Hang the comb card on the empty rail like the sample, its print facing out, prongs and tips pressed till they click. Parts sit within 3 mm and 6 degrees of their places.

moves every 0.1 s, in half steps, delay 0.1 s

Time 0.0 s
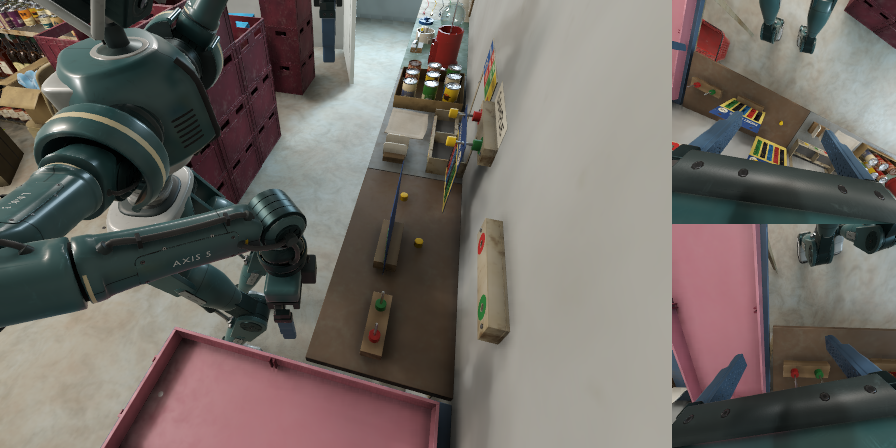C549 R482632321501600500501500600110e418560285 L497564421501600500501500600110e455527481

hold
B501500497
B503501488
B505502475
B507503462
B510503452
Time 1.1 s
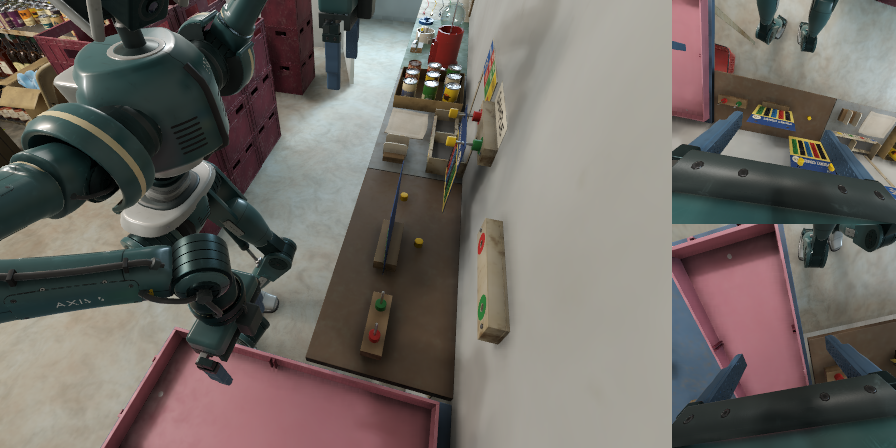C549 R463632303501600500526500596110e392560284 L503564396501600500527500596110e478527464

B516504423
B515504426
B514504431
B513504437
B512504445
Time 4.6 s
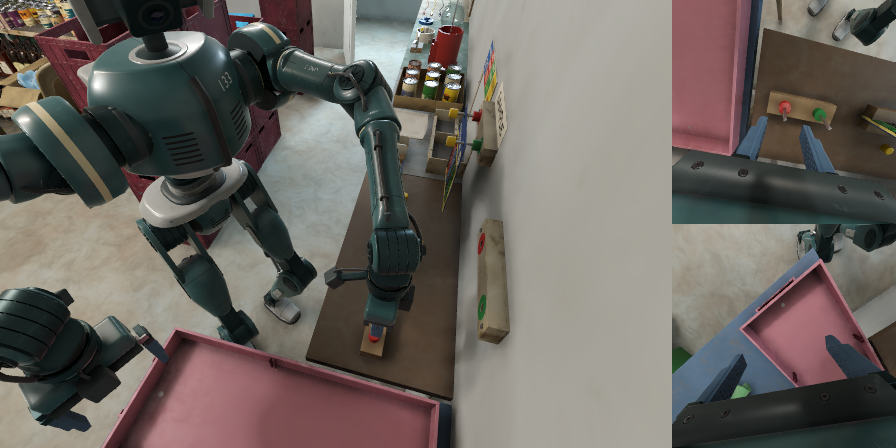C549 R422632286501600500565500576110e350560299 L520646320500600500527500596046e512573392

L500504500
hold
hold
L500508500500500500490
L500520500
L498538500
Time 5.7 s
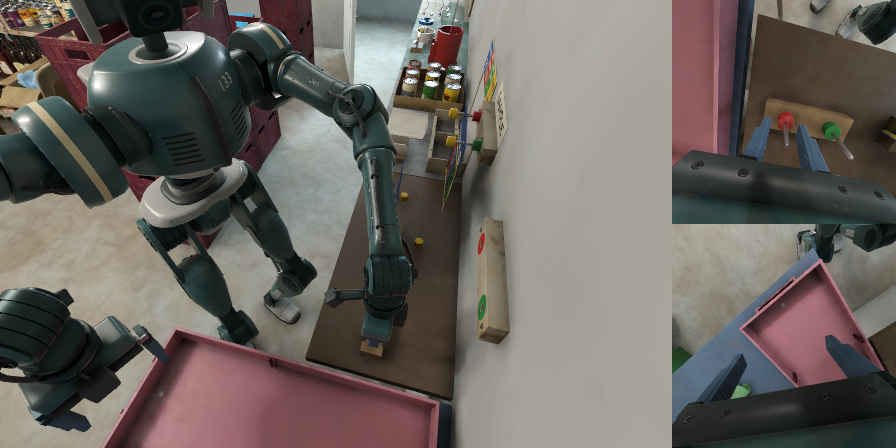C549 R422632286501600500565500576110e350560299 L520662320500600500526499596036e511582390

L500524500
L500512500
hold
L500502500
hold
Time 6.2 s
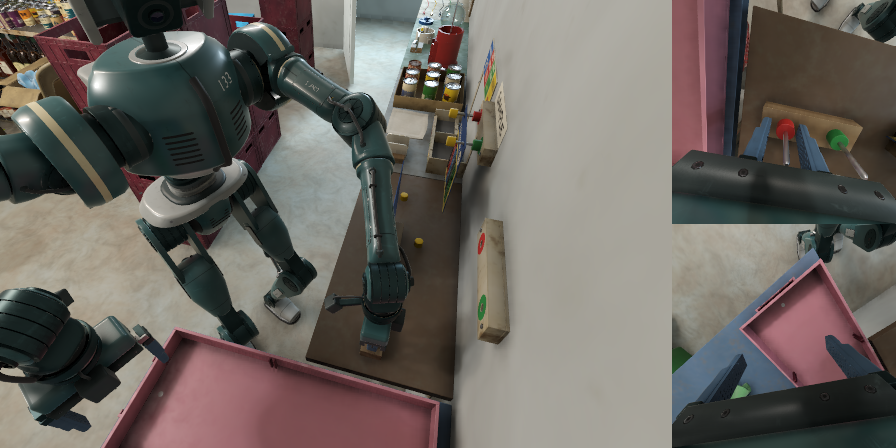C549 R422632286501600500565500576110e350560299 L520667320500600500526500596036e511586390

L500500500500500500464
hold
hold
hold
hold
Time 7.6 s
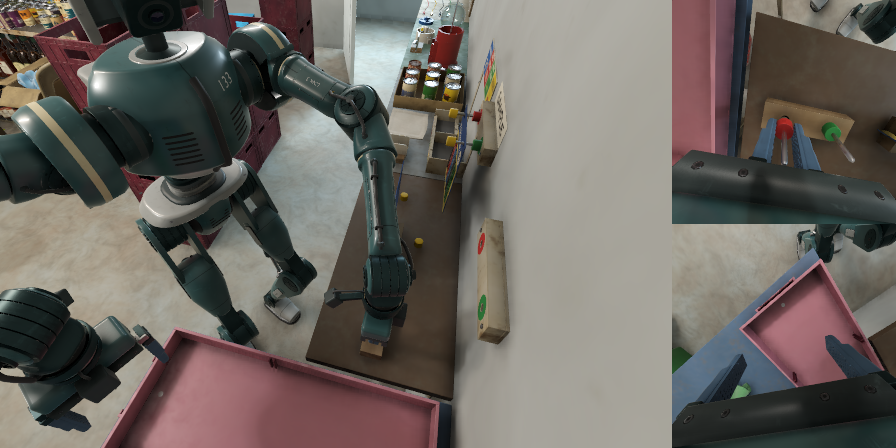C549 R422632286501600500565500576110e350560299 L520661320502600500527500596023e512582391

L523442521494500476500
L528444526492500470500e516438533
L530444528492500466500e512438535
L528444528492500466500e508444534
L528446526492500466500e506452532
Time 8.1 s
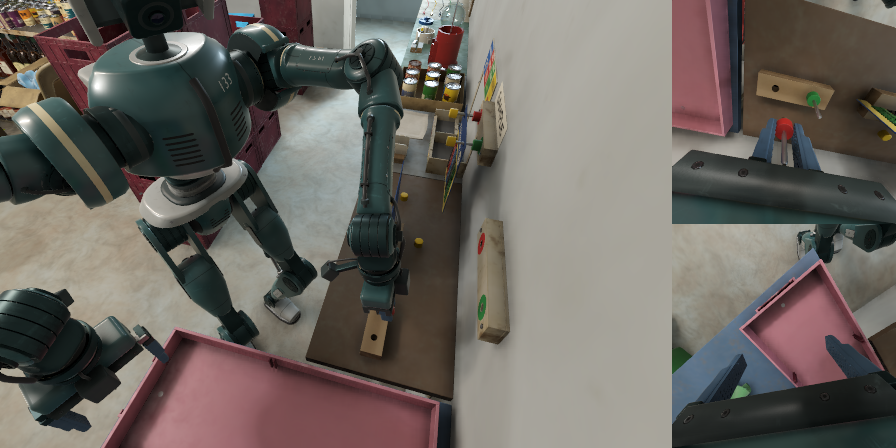C549 R422632286500600500565500576110e350560299 L526645326525597493527500596023e517565399

L526452524492500466500e506466528
L523458519492500464500e503474522
L521464515490500465500e497474512
L519468513490500467500e497480508
L517470513492500466500e496488504
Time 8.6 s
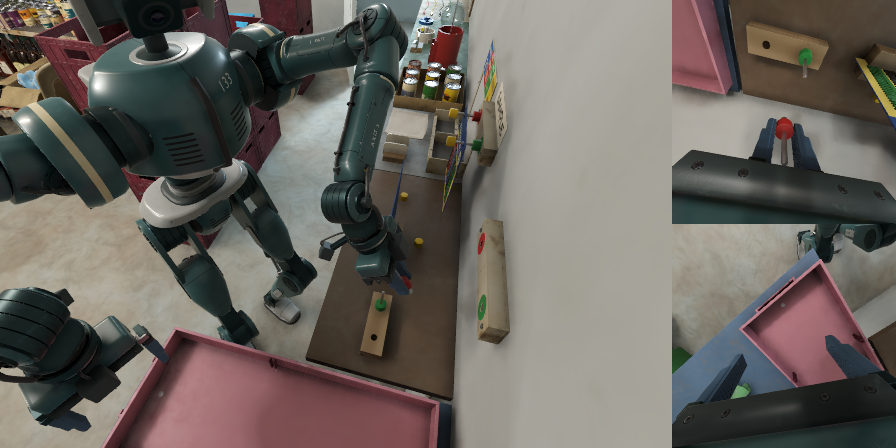C549 R422632286501600500565500576110e350560299 L533633332554582485527500596023e518555406

L517470511492500464500e494490500
L517470511492500464500e496494498
L515470511492500464500e500500500
L515470513490500465500e498502496
L515470513490500465500e498504496
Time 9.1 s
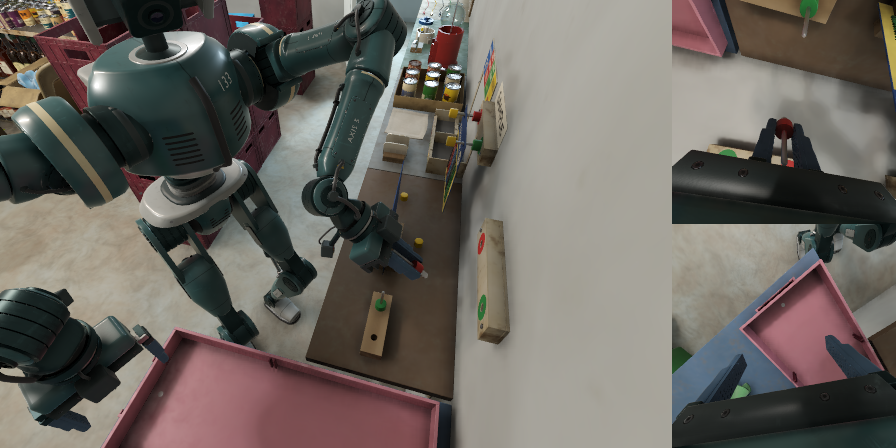C549 R422632286501600500565500576110e350560299 L537625335576562479527500596023e517553407

L513470511492500464500e502508496
L513470511492500466500e506516496
L513468511492500466500e508518495
L513468513490500465500
L511470513490500465500
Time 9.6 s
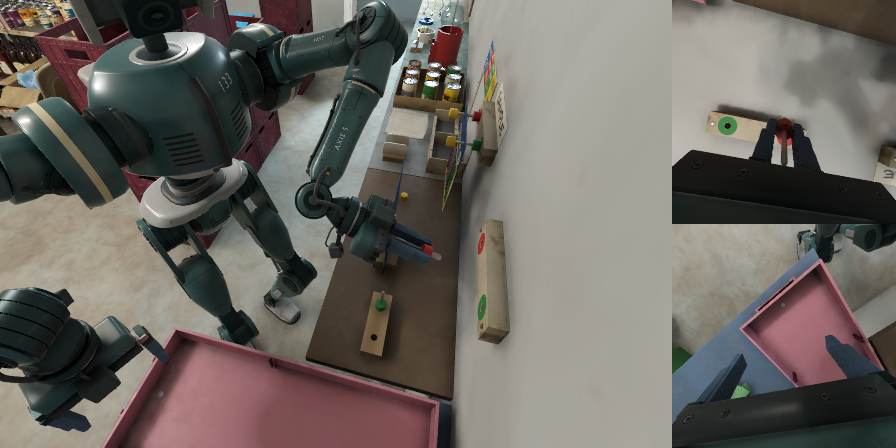C549 R422632286501600500565500576110e350560299 L541616338592529474527500596023e518555406

L511472509492500468500
L512476507494500474500
L514482505495498482500
L512490503497500488500
L510496501
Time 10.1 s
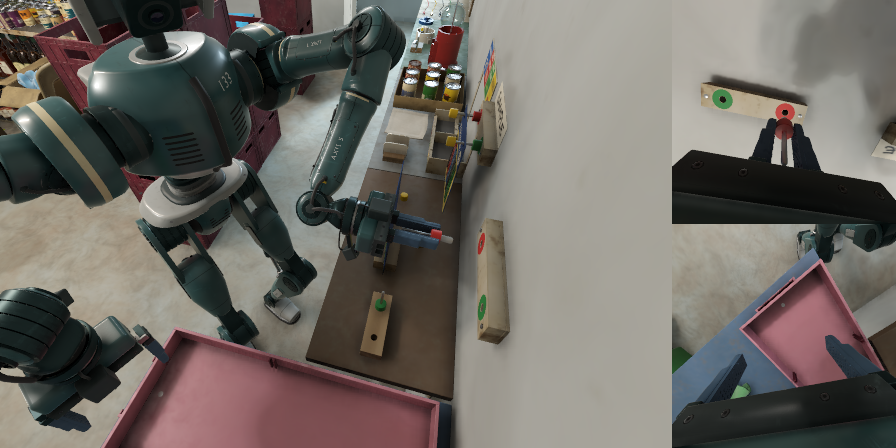C549 R422632286501600500565500576110e350560299 L544609341596504473527500596023e516556404

L506500500
L504500498
hold
hold
hold
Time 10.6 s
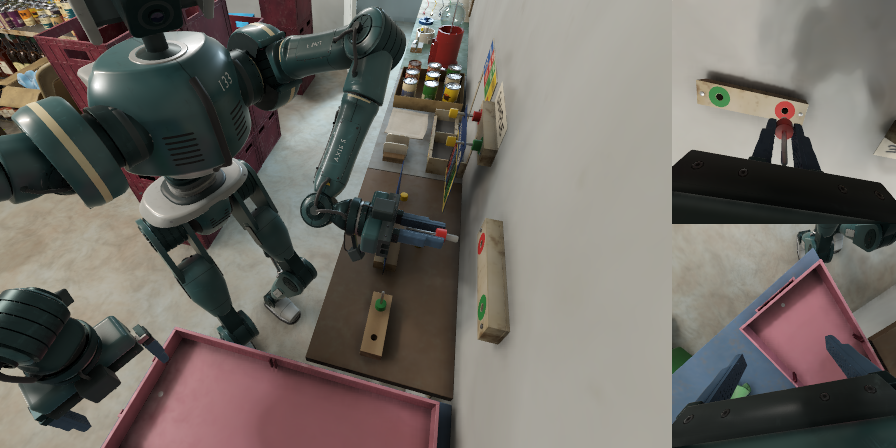C549 R422632286501600500565500576110e350560299 L546608341596500473527500596023e517556404

L508500499
L516500497500498500500
L526500494
L530502492e519518513
L530502492e523524517
L528500494e519522513
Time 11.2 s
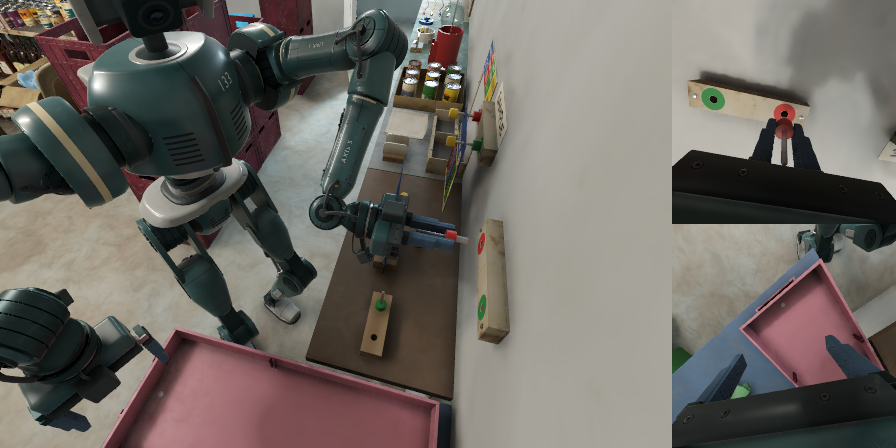C549 R422632286501600500565500576110e350560299 L551608339597500474526500597023e519558405

L526498492e515516511
L522500493e513514509
L522500495e510514507
L526500492e510516507
L526502492e513518509
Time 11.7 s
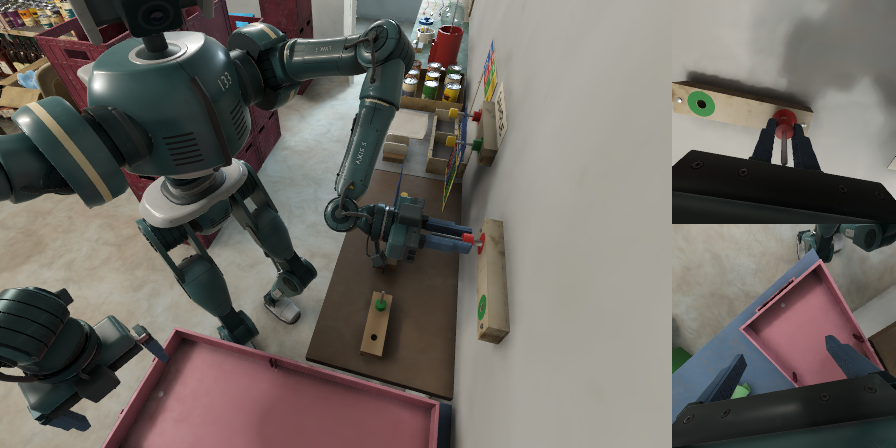C549 R422632286501600500565500576110e350560299 L557608338597500474526500597023e523563408

L526502492e511514509
L526502492e511516509
L528502492e511516509
L524502492
hold
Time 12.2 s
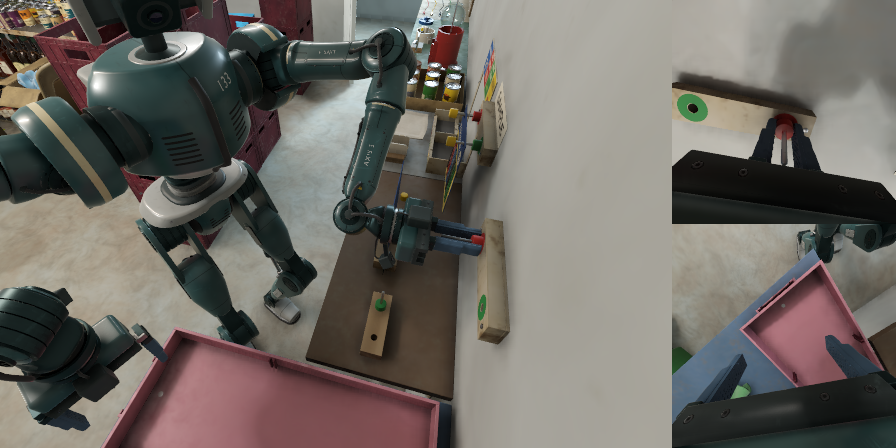C549 R422632286501600500565500576110e350560299 L560608337597500474526499597023e525567410

hold
L508502497
L496502500
L494502500
hold
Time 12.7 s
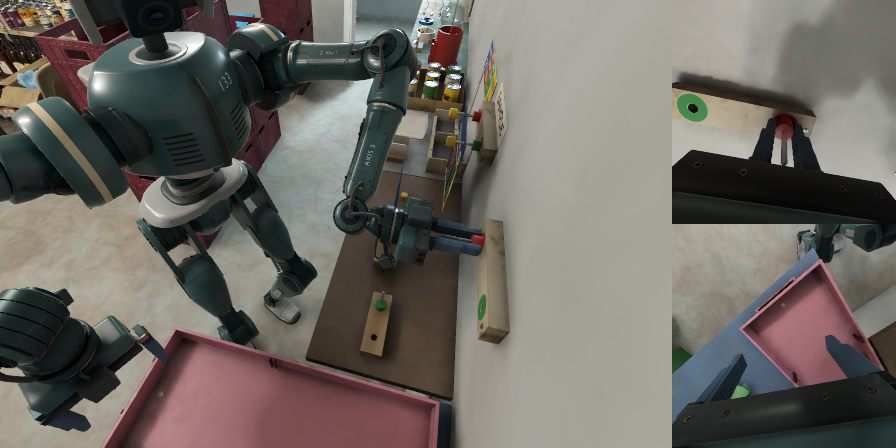C549 R422632286501600500565500576110e350560299 L560608337597500474526500597023e526567411

hold
L496502500500500500513
hold
hold
hold
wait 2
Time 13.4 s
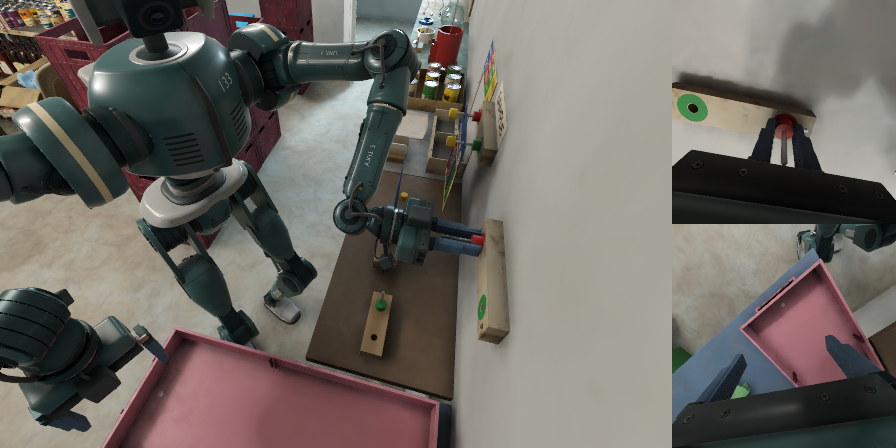C549 R422632286500600500565500576110e350560299 L560608337597499474526500597024e526567411

L498500500
hold
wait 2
L490500503500500500510
L480502505500500502500
L464510506500500506500
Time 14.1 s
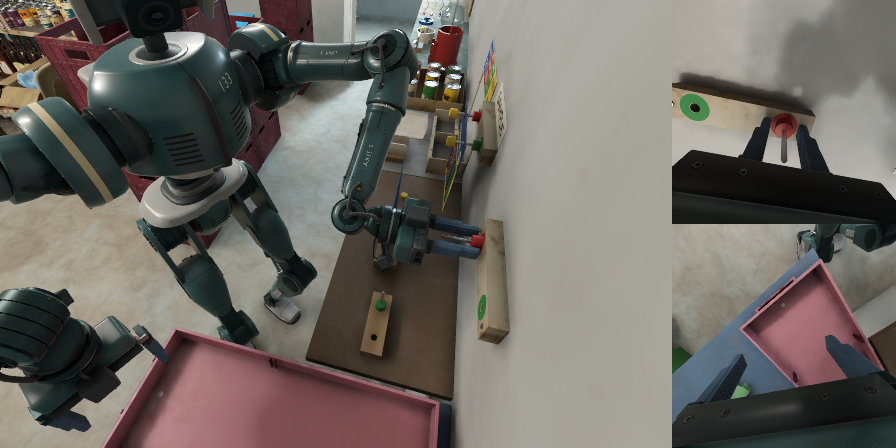C549 R422632286501600500565500576110e350560299 L559608337597500474526500597041e526567410

L450522507503500512500
L440538506505500520500e493508484
L436548504508500526500e493510484
L442552502508500530500e497514490
L454550499508500534500
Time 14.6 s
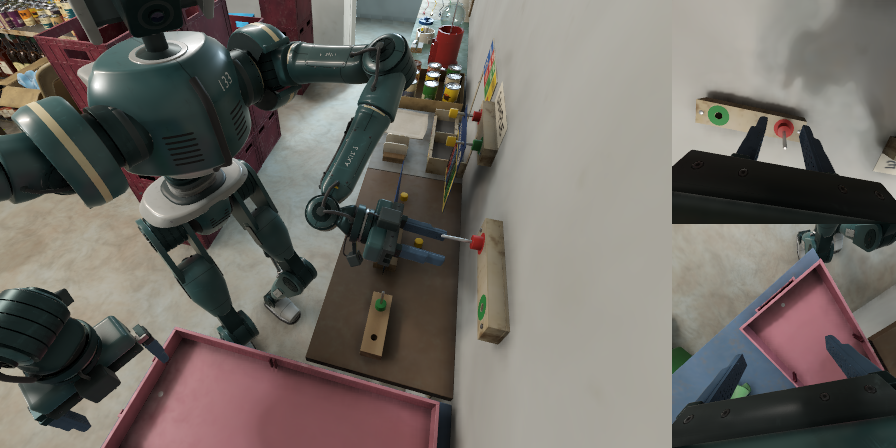C549 R422632286501600500565500576110e350560299 L547614339596511474526500597046e525569408

L468542498510498537500
L480534497510498537500
L486528497508500536500
L488526499508500536500
L488524499510500537500e509500515
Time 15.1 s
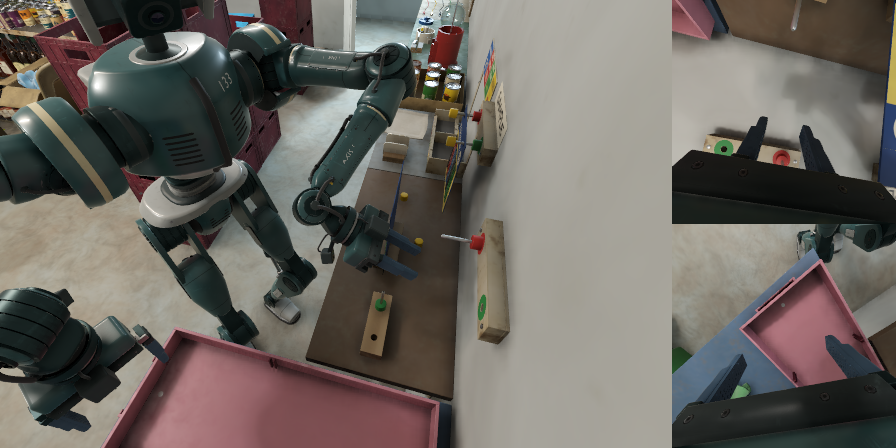C549 R422632286501600500565500576110e350560299 L537627338586546477526500597046e527572410

L486524497510500537500
L486522497508500536500
L486524499508500536500
L488524499510500535500
L486522499510502535500
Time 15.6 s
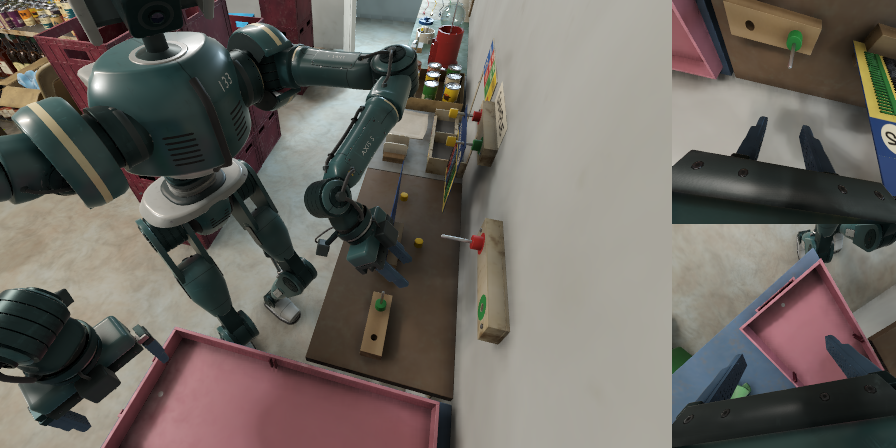C549 R422632286501600500565500576110e350560299 L533633338565574483526500597046e529575413

L484522499508500536500
L484520499508500536500
L486520499510500535500
L486520499510500535500e500516496
L484520499510500537500e500518498
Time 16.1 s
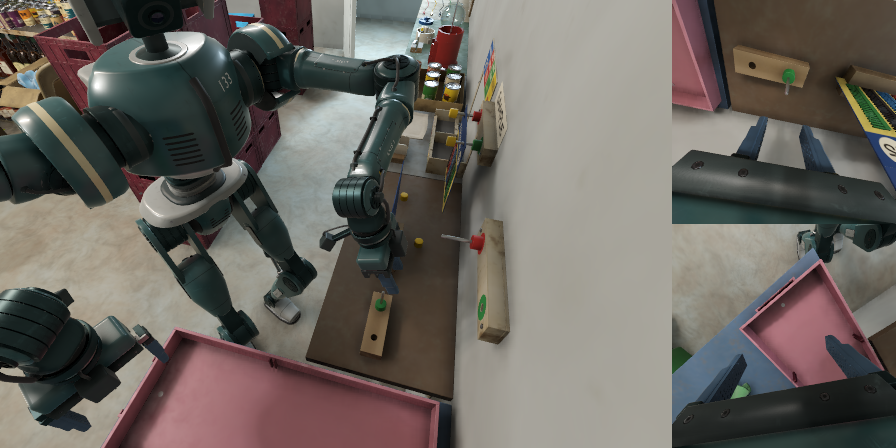C549 R422632286501600500565500576110e350560299 L530639338539591489526500596046e530580414

L484518499508500536500e500522496
Re500502500 L484520499508500532500e498522494
L486520499508500528500
L490516499505500520500
L494512500503500512500
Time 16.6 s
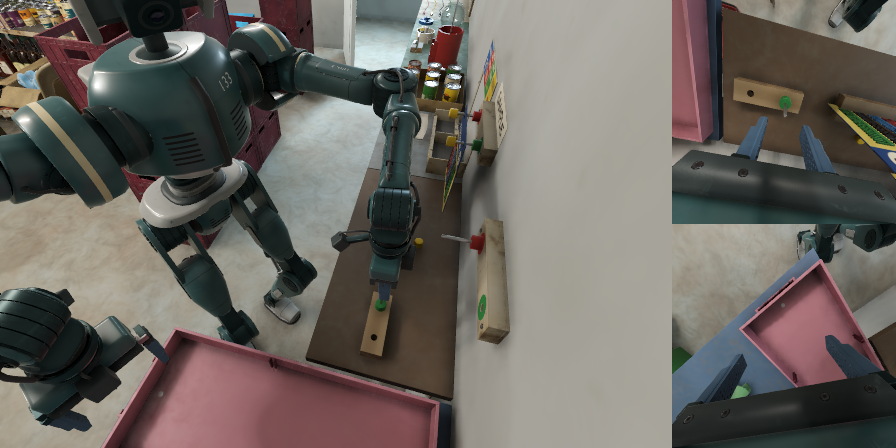C549 R422633286500600500565500576110e350560299 L525645337506600499526500596046e530585413

L498512502
L500508500
L500504500500500500500
L500502500
hold
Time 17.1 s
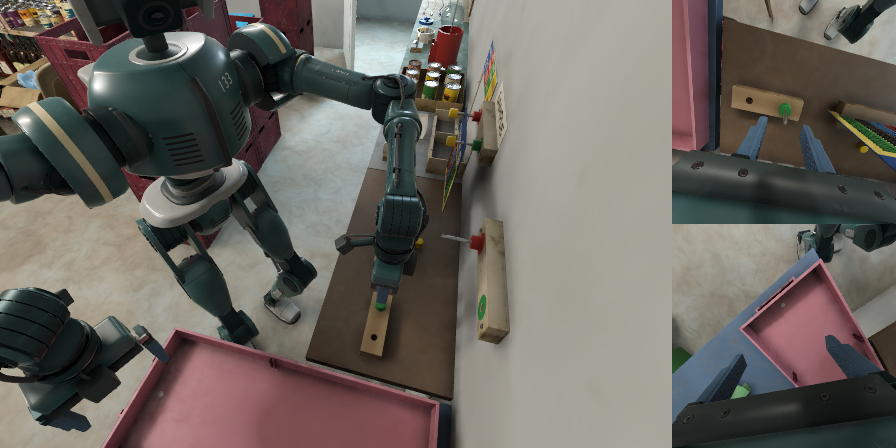C549 R422632286501600500565500576110e350560299 L524647337500600500527500596046e529587412

hold
hold
L500510500500500500490
L502522500
L502538500
L500548500
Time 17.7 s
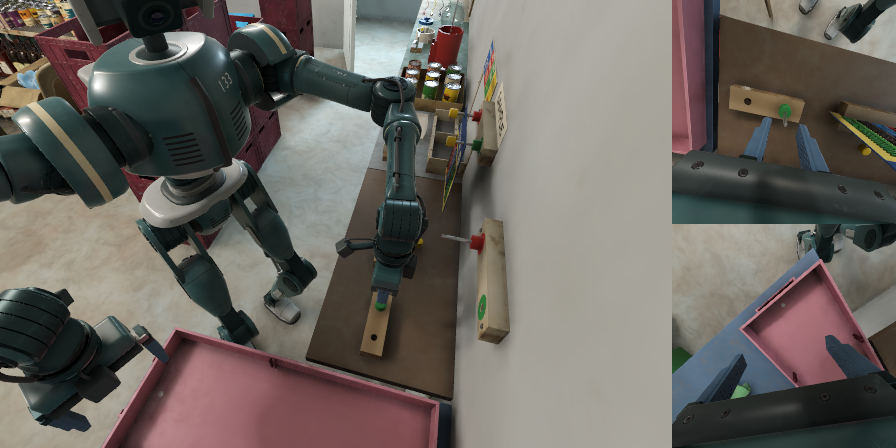C549 R422632286501600500565500576110e350560299 L525650337500600500526500596036e529589412

L500554500
L502554500
L502546500
L500536500
L500524500e498504498
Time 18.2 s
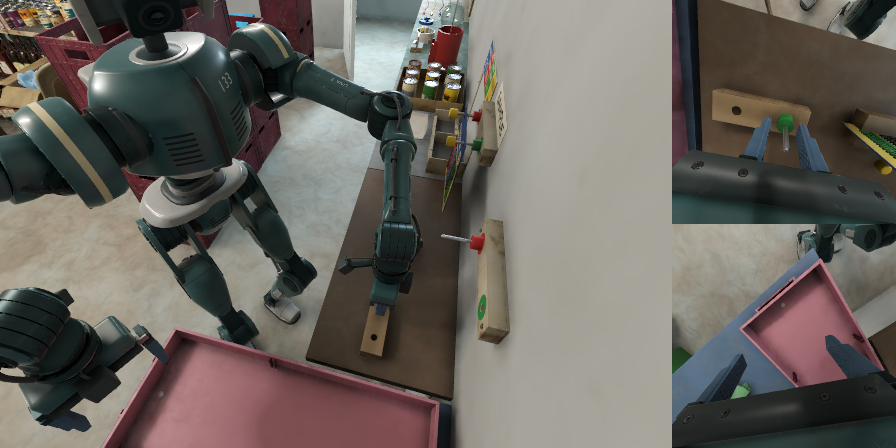C549 R422632286501600500565500576110e350560299 L525664337500600500526500596036e528596411

L500512500
L500504500
hold
L500500500500500500464
hold
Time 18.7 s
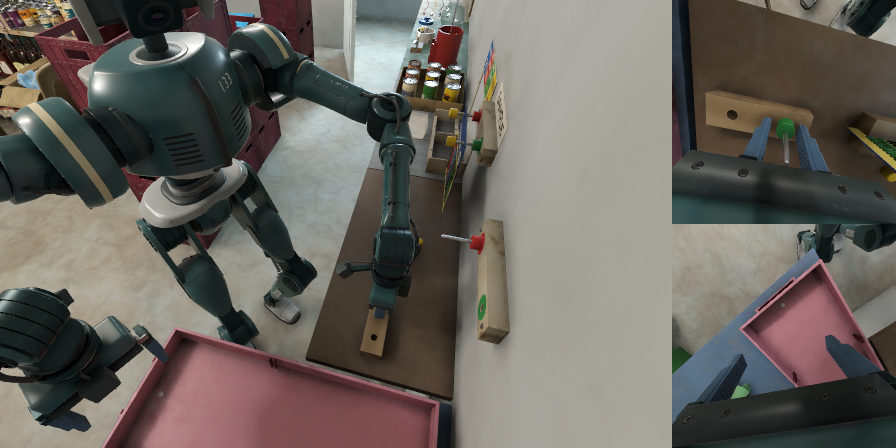C549 R422632286501600500565500576110e350560299 L525666337500600500526500596036e528597411

hold
hold
hold
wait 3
L500492500
L500482500
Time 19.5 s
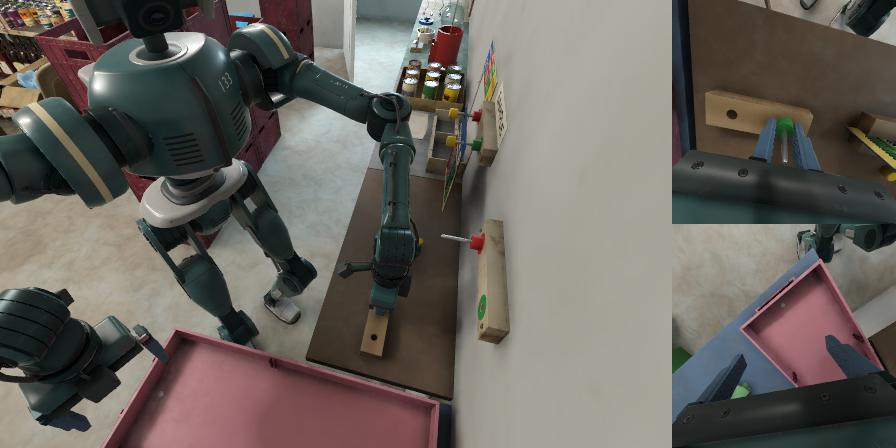C549 R422632286501600500565500576110e350560299 L525666337500600500527500596023e528597411

L500470498498500498500
L502462496498500496500
L503456492497500490500
L507454490497500484500
L509458485494500476500
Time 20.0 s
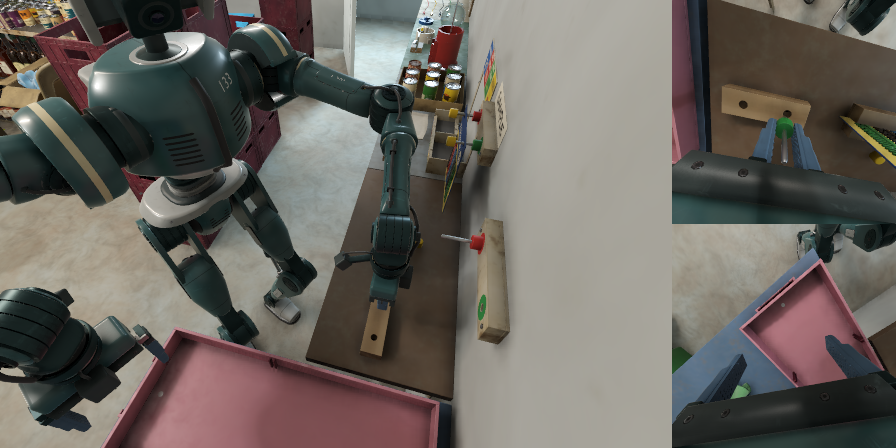C549 R422632286501600500565500576110e350560299 L526658337504600499526500596023e529592411

L511462481492500470500
L513464479490500467500
L513464479490500465500
L513464479492500464500e489468485
L513464479492500464500e487468483
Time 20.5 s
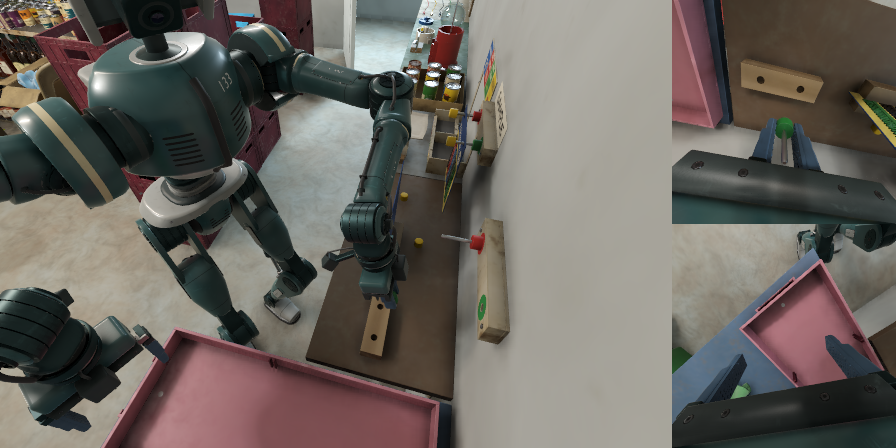C549 R422632286501600500565500576110e350560299 L529646331534594490526500596023e528585409

L513464479490500465500e485470479
L511464479490500467500
L511462479492500466500
L511462479492500464500
L511462479492500464500
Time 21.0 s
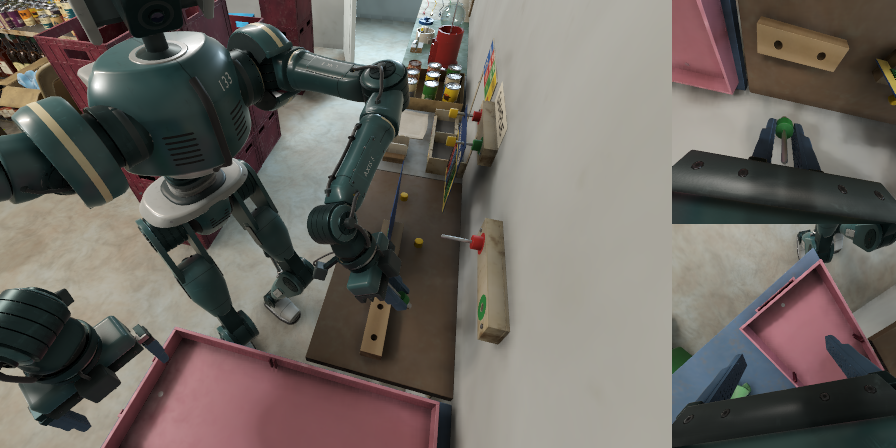C549 R422632286500600500565500576110e350560299 L532636325562577483526500597023e523577404

L511460479490502465500
L511460479490500465500
L509460479490500465500
L509458479492500464500e472480476
L509460479492500466500
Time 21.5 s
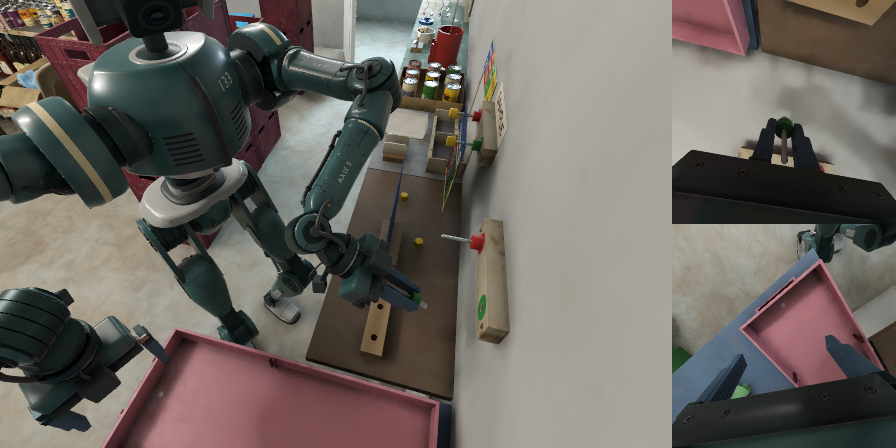C549 R422632286500600500565500576110e350560299 L534626320582553478526500596023e518574398

L507460480492500466500
L507460480490500465500
L507458482490500465500
L507458482492500466500
L507464482492500470500
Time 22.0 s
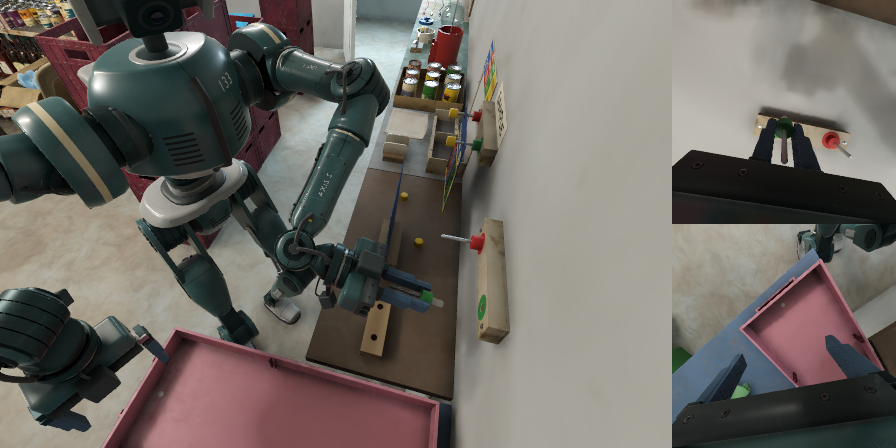C549 R422632286501600500565500576110e350560299 L536614314595519474526500597023e511571391

L509470485492500474500
L509480487495502482500
L507486491497502488500
L508494495e504512500
L506498498e510514505
